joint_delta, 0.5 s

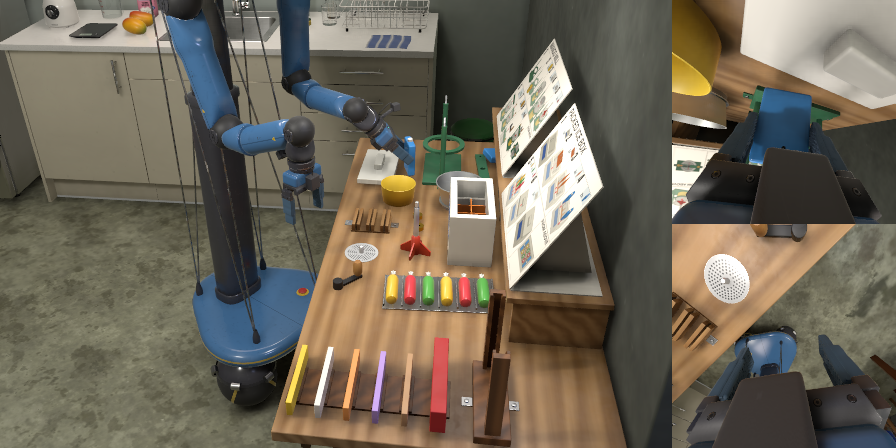R joints 4 16 98 0 -114 -4, 519 -248 142, 0 0 -100, 0 -100 0, 94. L joints -13 -11 107 -39 -74 -116, 467 267 86, 48 52 -71, -73 68 0, 73. Torso joints 787. Base. Camera 1618 -1341 1063, -57 63 -53, 75 66 -3

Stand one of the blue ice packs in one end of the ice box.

L497499486496514511490 B500500500
